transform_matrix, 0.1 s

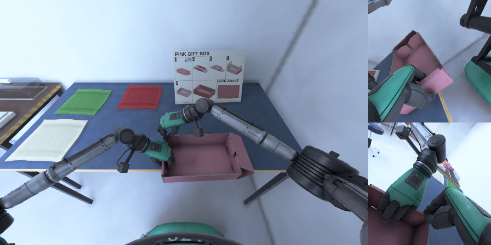R 458 77 101, 1 24 -97, 3 97 24, 0, tips 14 39 124, 21 48 125, 4 49 125, -12 51 122, -27 53 110. L 364 82 28, -1 -4 -100, 0 100 -4, 4, tips 15 -39 123, 20 -57 124, 5 -57 124, -13 -56 120, -27 -57 108. Base. Head 0 44. Camera 111 0 576, 67 0 -74, 0 -100 0
right matrix: -1.000 0.030 0.010 0.458 0.031 0.970 0.243 0.077 -0.003 0.243 -0.970 0.101; gripper: 0.000; thumb: 0.014 0.039 0.124; index: 0.021 0.048 0.125; middle: 0.004 0.049 0.125; ring: -0.012 0.051 0.122; little: -0.027 0.053 0.110
left matrix: -1.000 0.000 -0.011 0.364 0.000 0.999 -0.038 0.082 0.011 -0.038 -0.999 0.028; gripper: 0.004; thumb: 0.015 -0.039 0.123; index: 0.020 -0.057 0.124; middle: 0.005 -0.057 0.124; ring: -0.013 -0.056 0.120; little: -0.027 -0.057 0.108
base: 0.000 0.000 0.000
head: 0.000 0.769

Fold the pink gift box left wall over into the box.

right matrix: -0.999 0.030 0.010 0.458 0.032 0.970 0.243 0.078 -0.003 0.243 -0.970 0.094; thumb: 0.015 0.044 0.123; index: 0.021 0.049 0.125; ring: -0.012 0.050 0.122; little: -0.028 0.053 0.110
left matrix: -1.000 -0.003 -0.012 0.364 -0.003 0.999 -0.035 0.083 0.012 -0.035 -0.999 0.023; gripper: 0.000; thumb: 0.018 -0.064 0.112; index: 0.020 -0.041 0.118; middle: 0.004 -0.051 0.121; ring: -0.012 -0.052 0.119; little: -0.027 -0.058 0.109
head: 0.003 0.767
